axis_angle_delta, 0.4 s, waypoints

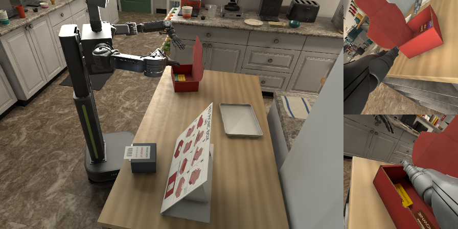R 474 -37 985, 3 25 -97, 89 43 13, 25, tips 47 87 62, 22 121 81, 4 129 85, -15 122 82, -33 104 71. L 612 274 987, 8 -19 -98, -37 91 -20, 24, tips 46 -87 62, 22 -120 81, 4 -129 86, -15 -121 82, -33 -104 70. Base. Camera 133 -1424 1757, 20 75 -63, 97 -24 3

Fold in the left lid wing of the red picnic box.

right position: -2.5 2.7 -0.9; rotation: 0.75 -0.64 0.17 10.6; gripper: 2.4; thumb: 0.0 0.0 0.0; index: 0.0 0.1 -0.1; middle: 0.0 0.0 0.0; ring: 0.0 0.0 0.0; little: 0.0 0.0 0.0
left position: 0.0 0.0 0.0; gripper: 2.5; index: 0.0 0.0 0.0; middle: 0.0 0.0 0.0; ring: 0.0 0.0 0.0; little: 0.0 0.0 0.1
base: 0.0 0.0 0.0
